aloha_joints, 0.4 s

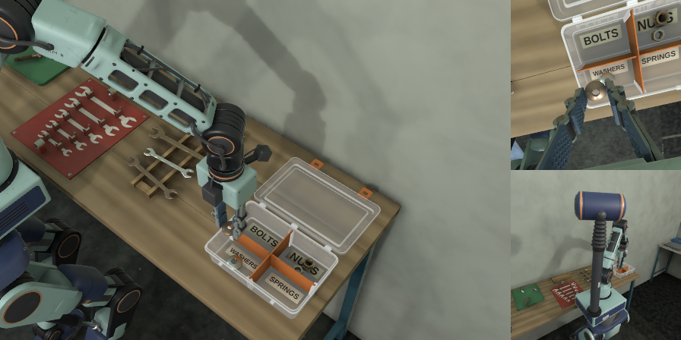R joints 64 34 5 97 -3 50 -58, 285 -445 920, 0 1 -100, 2 -100 -1, 32. Torso joints 348. Base. Camera -140 -866 1851, 48 40 -79, 64 -77 0
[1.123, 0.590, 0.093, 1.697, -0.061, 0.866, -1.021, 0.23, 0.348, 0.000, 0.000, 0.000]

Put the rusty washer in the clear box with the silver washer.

[1.144, 0.657, 0.080, 1.628, -0.066, 0.857, -1.044, 0.00, 0.348, 0.000, 0.000, 0.000]
